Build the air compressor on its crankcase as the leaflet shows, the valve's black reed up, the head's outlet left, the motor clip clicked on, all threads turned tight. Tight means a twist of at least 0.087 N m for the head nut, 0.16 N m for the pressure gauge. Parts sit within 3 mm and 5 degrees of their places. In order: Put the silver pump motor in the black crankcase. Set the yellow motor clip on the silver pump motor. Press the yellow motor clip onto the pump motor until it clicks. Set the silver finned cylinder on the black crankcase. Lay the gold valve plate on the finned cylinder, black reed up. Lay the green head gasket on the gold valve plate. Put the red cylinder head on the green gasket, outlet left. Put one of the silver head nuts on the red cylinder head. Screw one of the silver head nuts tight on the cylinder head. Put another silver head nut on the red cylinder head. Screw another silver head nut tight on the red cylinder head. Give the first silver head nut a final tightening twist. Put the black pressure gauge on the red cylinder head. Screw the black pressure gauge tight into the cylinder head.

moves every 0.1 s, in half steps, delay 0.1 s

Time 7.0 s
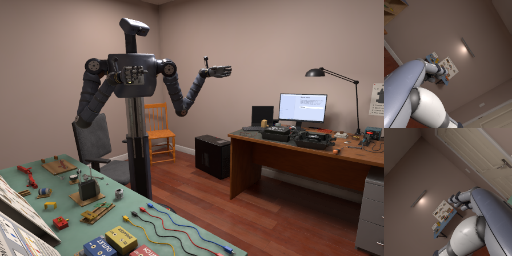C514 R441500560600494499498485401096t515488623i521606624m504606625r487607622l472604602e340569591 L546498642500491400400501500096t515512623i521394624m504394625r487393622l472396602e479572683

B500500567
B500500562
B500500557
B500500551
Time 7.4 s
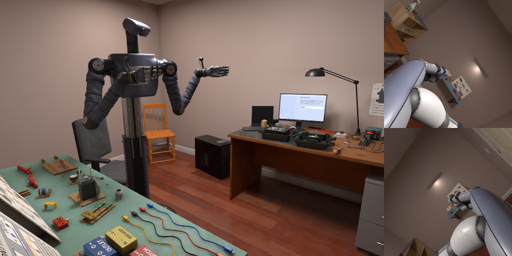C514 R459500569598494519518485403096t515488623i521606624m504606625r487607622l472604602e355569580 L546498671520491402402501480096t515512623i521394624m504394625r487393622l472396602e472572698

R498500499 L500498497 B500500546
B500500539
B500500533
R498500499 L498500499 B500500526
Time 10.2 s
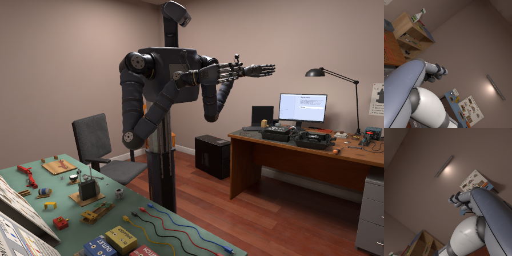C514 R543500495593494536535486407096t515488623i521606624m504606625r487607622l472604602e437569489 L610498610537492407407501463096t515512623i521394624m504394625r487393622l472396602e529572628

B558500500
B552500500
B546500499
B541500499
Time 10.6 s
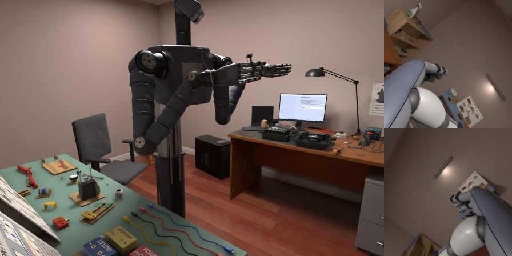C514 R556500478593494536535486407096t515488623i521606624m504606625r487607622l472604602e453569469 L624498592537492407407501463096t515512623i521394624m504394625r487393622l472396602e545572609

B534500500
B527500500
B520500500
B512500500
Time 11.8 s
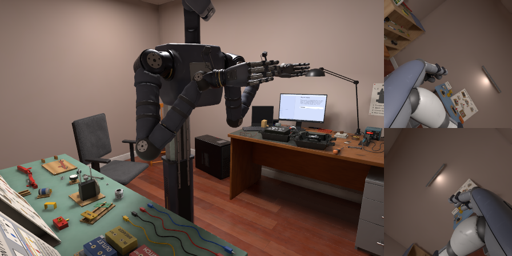C514 R561500458596494528527486405096t515488623i521606624m504606625r487607622l472604602e458569457 L638498566529491405404501471096t515512623i521394624m504394625r487393622l472396602e560572590

B500500453
R498500499500502500500 B500500447
L500500497 B500500442
B500500437
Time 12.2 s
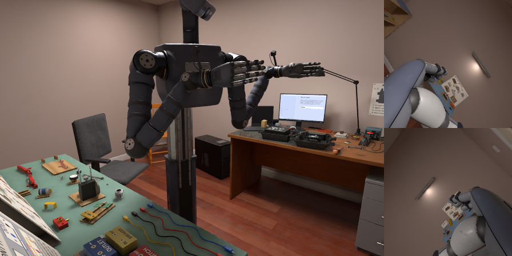C514 R547500449599494513512485402096t515488623i521606624m504606625r487607622l472604602e447569463 L640498545515491401401501485096t515512623i521394624m504394625r487393622l472396602e566572580

B500500433
B500500429
B500500426
L498500499 B500500423
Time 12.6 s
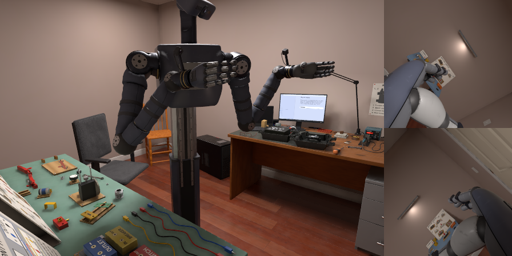C514 R530500441600494495494485401096t515488623i521606624m504606625r487607622l472604602e432569474 L638498519497491400400501503096t515512623i521394624m504394625r487393622l472396602e572572565

R498500499 B500500420
B500500417
L500498500 B500500416
B500500415
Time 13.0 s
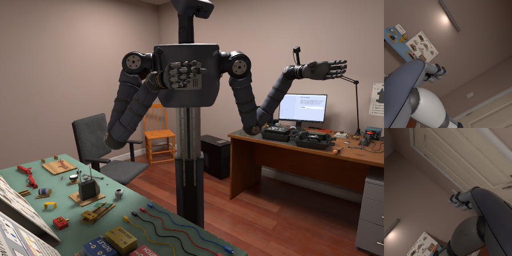C514 R505500435596494472471485405096t515488623i521606624m504606625r487607622l472604602e418569491 L628498485473491404404501527096t515512623i521394624m504394625r487393622l472396602e575572545

B500500414
B500500414
B500500415
B500500416
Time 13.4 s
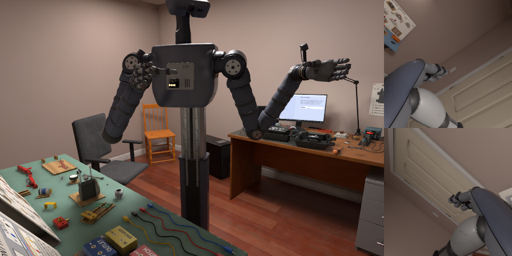C514 R474500436584494445445485418096t515488623i521606624m504606625r487607622l472604602e407569511 L607498449447491416415501553096t515512623i521394624m504394625r487393622l472396602e574572524

B500500417
B500500419
B500500422
B500500426
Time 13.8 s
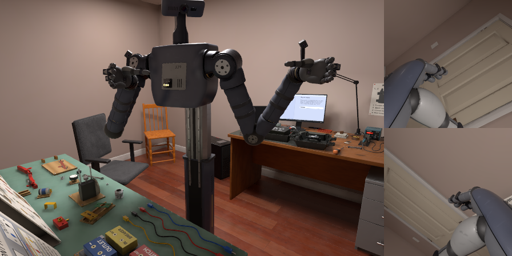C514 R451500443570494429429485431096t515488623i521606624m504606625r487607622l472604602e403569534 L584498427430491429429501570096t515512623i521394624m504394625r487393622l472396602e567572505

B500500429
B500500433
B500500437
L502500501 B500500442
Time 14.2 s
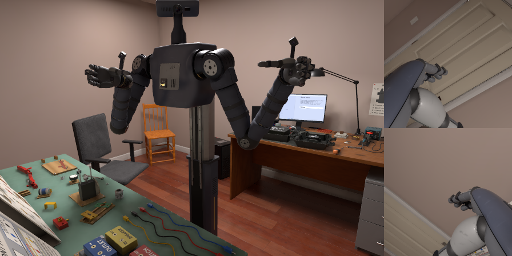C514 R429500456551494414414485450096t515488623i521606624m504606625r487607622l472604602e403569553 L554498409415491448448501585096t515512623i521394624m504394625r487393622l472396602e557572490

B500500447
R503500500 B500500453
B500500459
L502500501 B500500465
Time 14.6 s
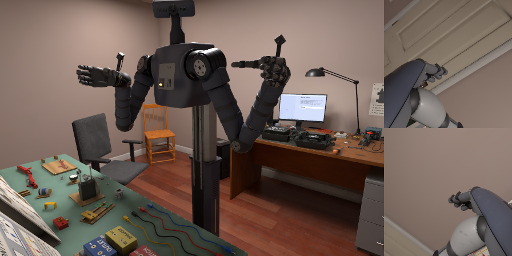C514 R417500467537494407408485464096t515488623i521606624m504606625r487607622l472604602e406569568 L533498401408491461461501592096t515512623i521394624m504394625r487393622l472396602e548572481

B500500471
B500500477
B500500484
R503500500 L503500500 B500500491
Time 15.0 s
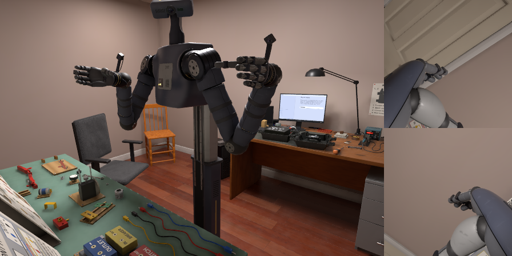C514 R411500473529494405405485472096t515488623i521606624m504606625r487607622l472604602e409569576 L521498398405491469469501595096t515512623i521394624m504394625r487393622l472396602e542572476

hold
hold
hold
Rm500497500
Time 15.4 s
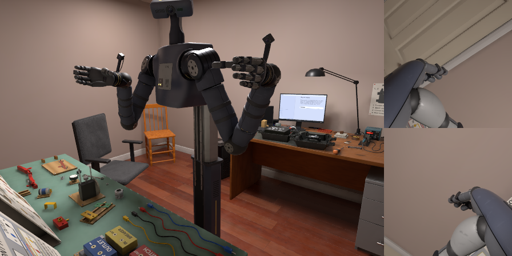C514 R411500474528494404405485473096t515488623i521606624m504606625r487607622l472604602e410569577 L520498398405491470470501595096t515512623i521394624m504394625r487393622l472396602e541572475

Ri498500500m500480498r500487501l500497502
Ri496500500m500453483r500460494l502476507
Ri495500500m502445459r502440468l506444494
Rm503463455r503451451l507440465
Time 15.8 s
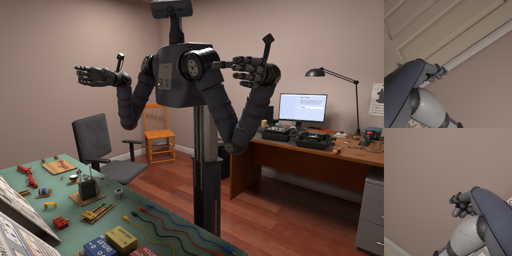C514 R411500474528494404405485473084t515488623i518605624m504568615r487576619l473587609e410569577 L520498398405491470470501595096t515512623i521394624m504394625r487393622l472396602e542572475

Ri498500500m502486469r503478455l504465454
Rl501493468
Rl500501487
Rt500501500i500498500m500500499r500500497l501501495
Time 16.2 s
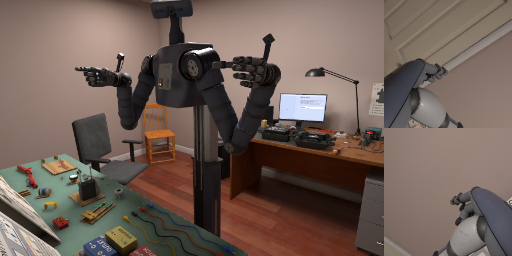C514 R411500474528494404405485473072t515488623i515605624m506543575r490540568l478539563e410569577 L520498398405491470470501595096t515512623i521394624m504394625r487393622l472396602e542572475

R497498500t500510501i500490501
R497496500t500514501i500487501
R497496500t500515501i500486501
Rt500506500i500493500
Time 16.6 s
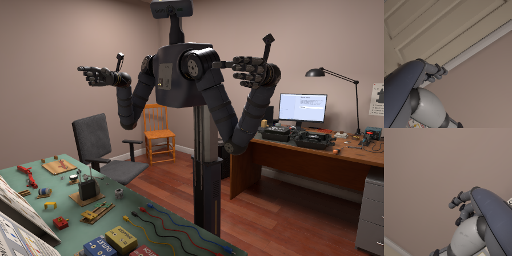C514 R410499474528494404405485473054t515500624i515593625m506543575r490540566l479539560e409569577 L520498398405491470470501595096t515512623i521394624m504394625r487393622l472396602e542572475

Rt500506500i500495500
R500500500t500506500i500495500m500500499l500500499
Rt500501500i500499500
Rt500501500
hold
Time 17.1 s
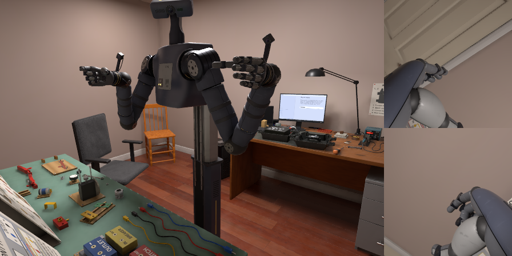C514 R410499474528494404405485473043t515507624i515586625m506543574r490540566l479539559e409569576 L520498398405491470470501595096t515512623i521394624m504394625r487393622l472396602e542572475

R495508497503500502500m500500501
R488526486509500504500l500500501e495498507
R474550474518500506500e496498509
R459574468527500510500e491496516
R445598466535498513500e487492522 L498500499
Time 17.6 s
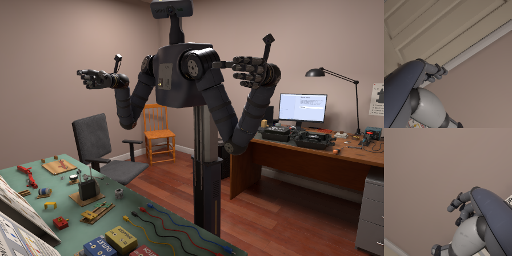C514 R407505471528501404405485472042t515508624i515586625m506543575r490540566l479539560e408569578 L520498398405491470470501595096t515512623i521394624m504394625r487393622l472396602e542572475

R432616469541496512500e483490527
R416634477544496511500e481486531
R403644492544496511500e480486532 L499500502
R391650511543496508500e480484535
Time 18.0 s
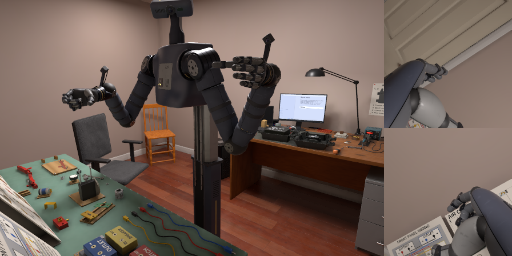C514 R393531464529531409407485465042t515508624i515586625m506543575r490540566l479539560e405566583 L520498398405491470470501595096t515512623i521394624m504394625r487393622l472396602e541572475

R382650532543498506500e479482537
R375644551538498505500e479480537
R374634570533500502500e481480538
R375620586529502501500e482478536
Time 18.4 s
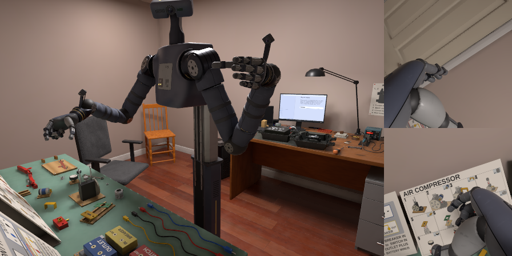C514 R368564470529558424409492459042t515508624i515586625m506543575r490540566l479539560e400562591 L520498398405491470470501595096t515512623i521394624m504394625r487393622l472396602e541572475

R380604594525504503500e484478533
R388588599520508502500e485480531
R401572599516510502500e489482529
R414556594512508504500e490484525
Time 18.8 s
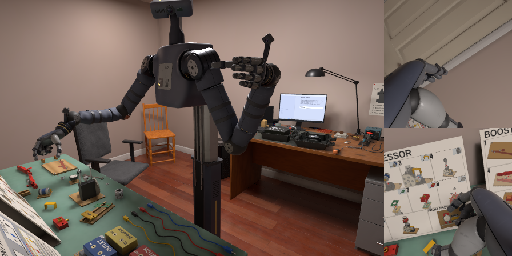C514 R342588490527571435408499461042t515508624i515586625m506543575r490540566l479539560e397558598 L520498398405491470470501595096t515512623i521394624m504394625r487393622l472396602e541572475

R429542582509508504500e493484520
R445530567508508503500e494488515
R465520546
R481510523502504501500
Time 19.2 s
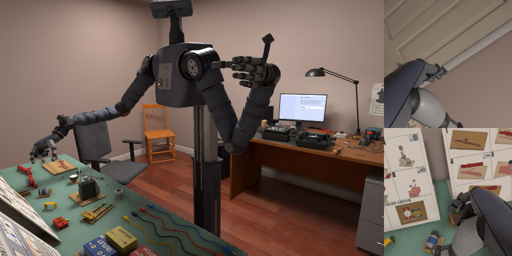C514 R326598508522576439406500467042t515508624i515586625m506543575r490540566l479539560e395554603 L520498398405491470470501595096t515512623i521394624m504394625r487393622l472396602e541572475

R494502508
hold
hold
hold
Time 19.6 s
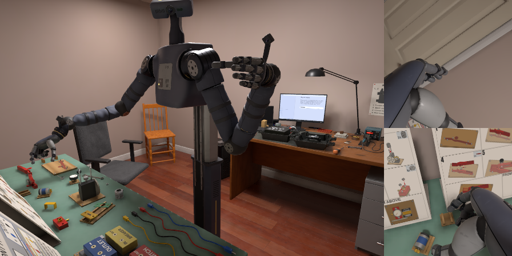C514 R323599512520576439405500468042t515508624i515586625m506543575r490540566l479539560e395554604 L520498398405491470470501595096t515512623i521394624m504394625r487393622l472396602e541572475

R501512498
R501526498
R501542498
R500550500
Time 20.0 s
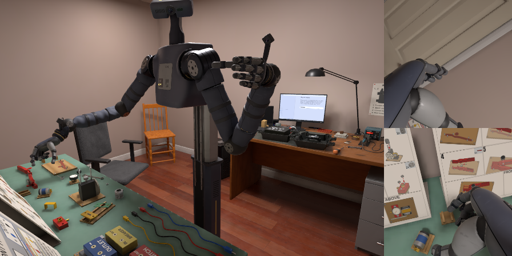C514 R323603511520576439405500468042t515508624i515586625m506543575r490540566l479539560e395555603 L520498398405491470470501595096t515512623i521394624m504394625r487393622l472396602e541572475

R500546500503498500500
R500532500
R500516500500500500500
hold
